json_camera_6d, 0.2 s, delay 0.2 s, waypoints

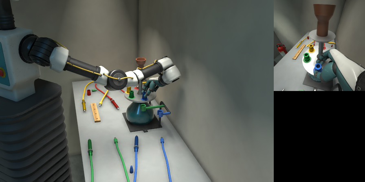R 47 15 1544, -55 78 29, -16 -44 88, 27, tips 15 26 124, 24 67 125, 6 67 125, -10 40 66, -22 39 60. Base. Camera 922, 1 -90 -44
{"arm": {"position": [0.047, 0.015, 1.544], "rotation": [-0.819, -0.439, -0.368, -0.163, -0.438, 0.884], "gripper": 0.027, "thumb": [0.015, 0.026, 0.124], "index": [0.024, 0.067, 0.125], "middle": [0.006, 0.067, 0.125], "ring": [-0.010, 0.040, 0.066], "little": [-0.022, 0.039, 0.060]}, "base": [0.000, 0.000, 0.000]}

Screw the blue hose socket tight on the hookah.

{"arm": {"position": [0.047, 0.015, 1.544], "rotation": [-0.832, -0.510, -0.217, 0.035, -0.440, 0.897], "gripper": 0.006, "thumb": [0.015, 0.029, 0.124], "index": [0.024, 0.059, 0.126], "middle": [0.006, 0.062, 0.125], "ring": [-0.010, 0.042, 0.065], "little": [-0.021, 0.039, 0.060]}, "base": [0.000, 0.000, 0.000]}
